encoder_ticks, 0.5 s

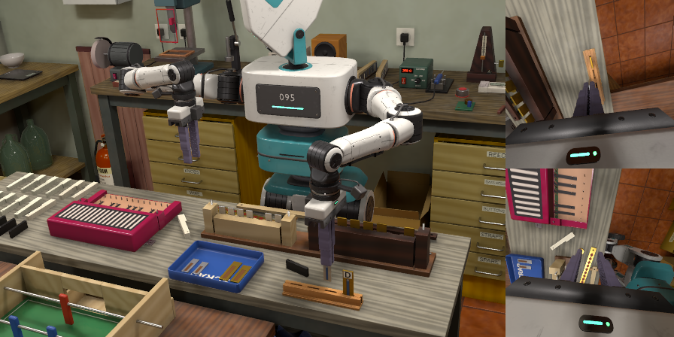R joints 108 65 -81 130 -68 103 -20, 315 -248 183, 0 0 -100, -100 1 0, 37. L joints 96 31 -92 56 -87 93 111, 606 272 103, 1 0 -100, 100 -8 1, 2. Torso joints 309. Base. Camera 1779 690 906, -81 -41 -41, -42 91 -8
3277,2782,1123,3529,1279,3224,1816,37,3136,2399,1007,2687,1061,3112,3307,2,309,0,0,2048

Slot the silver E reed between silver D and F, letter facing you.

3278,2782,1124,3529,1280,3225,1815,37,3249,2456,1021,2823,1120,3218,2982,0,308,0,0,2048
